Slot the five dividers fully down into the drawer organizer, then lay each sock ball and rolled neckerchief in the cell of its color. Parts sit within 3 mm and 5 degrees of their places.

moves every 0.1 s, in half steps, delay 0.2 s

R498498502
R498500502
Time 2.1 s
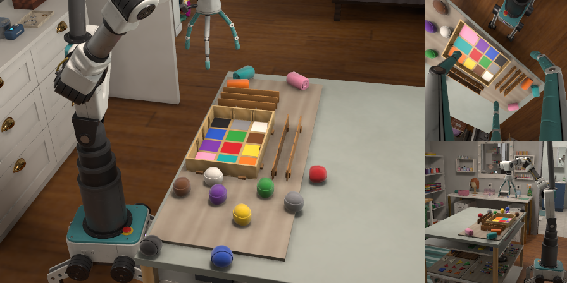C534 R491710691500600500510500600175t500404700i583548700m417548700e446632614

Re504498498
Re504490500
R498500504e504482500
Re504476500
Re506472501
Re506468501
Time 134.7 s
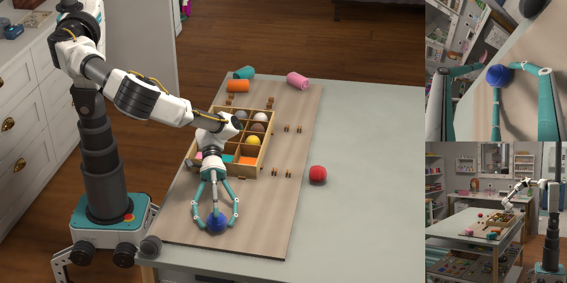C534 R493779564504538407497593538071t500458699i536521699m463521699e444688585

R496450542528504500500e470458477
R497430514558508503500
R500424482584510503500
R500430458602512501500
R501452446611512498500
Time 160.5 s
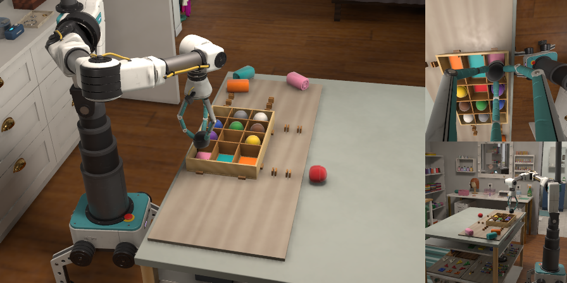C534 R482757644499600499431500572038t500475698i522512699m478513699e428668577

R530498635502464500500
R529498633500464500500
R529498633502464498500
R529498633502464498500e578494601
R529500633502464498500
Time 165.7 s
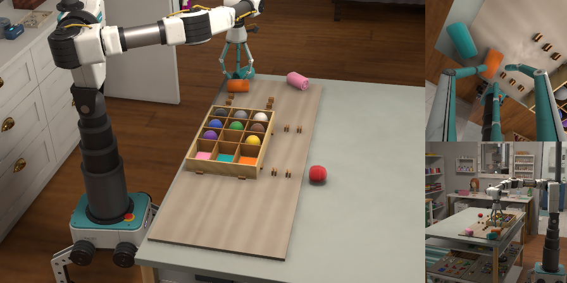C534 R514767759499600499491499400049t500469700i527515699m473515700e479681678

R498500500
hold
hold
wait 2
R498498500
hold
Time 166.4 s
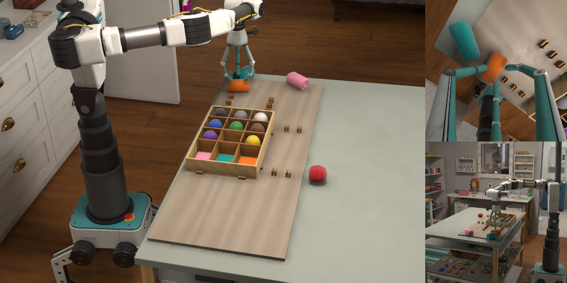C534 R514770760500600500496500400049t500469700i527515699m473515700e479683679

hold
R496510500t500495500i505503500m495503500
R494522499t500491500i508505500m492505500
R496532500i507504500
R498532502
R498522502
hold
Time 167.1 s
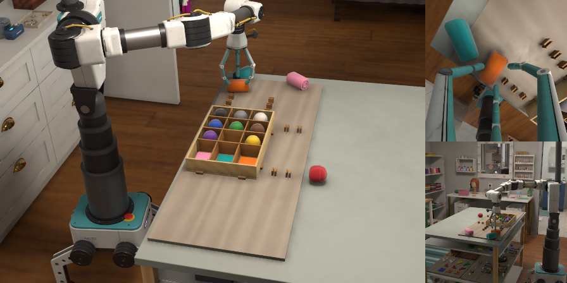C534 R514773760500600500496500400065t500461700i533519699m467519700e479685679

hold
hold
Rt500512500i489494500m511493500
Rt500510501i491495501m509494501
Rt500510501i491495501m509495501
R498500500t500511500i492494501m509494500
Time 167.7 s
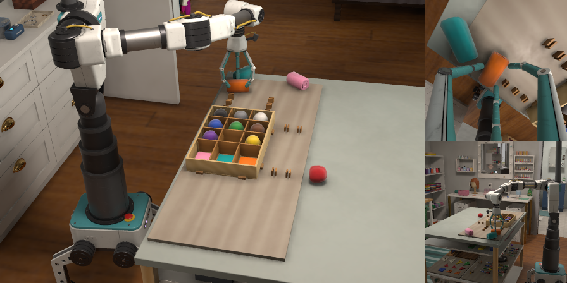C534 R514776760500600500496500400066t500460700i534520699m466520700e479686679

Rt500513499i492492500m511492499
Ri492491500m509492499
Rt500510498i493491499m506492499
Ri494491499m504493499
hold
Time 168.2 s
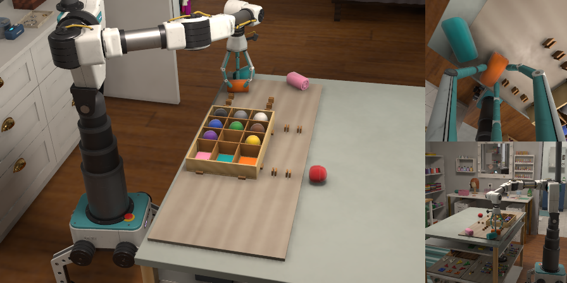C534 R514775760500600501496501400052t500468702i528518702m473517702e479686679

hold
R498498502
R498496502
R498492502
R498486502
R498470502
R498450500498502500500
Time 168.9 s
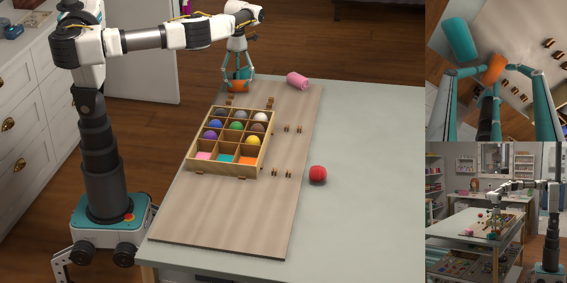C534 R514775760500600500496500400049t500469701i527515703m473515702e479686679

R497422488498506500500
R498404472500512500500
R500416436500526500500
R498444402500540500500
R501474376500550500500
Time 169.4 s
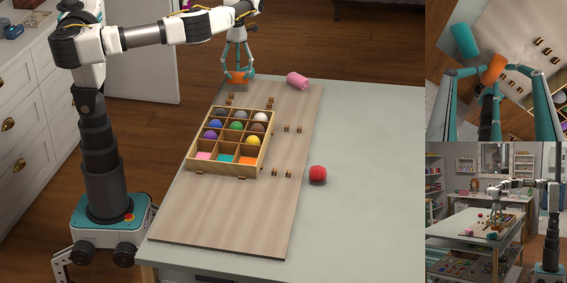C534 R514764758500600500493500400049t500469701i527515703m473515702e479679676

R502488366500554500500e497476371
R500496363500556502500
R500498365500556502500
R500498365500556502500
R500498365498556502500
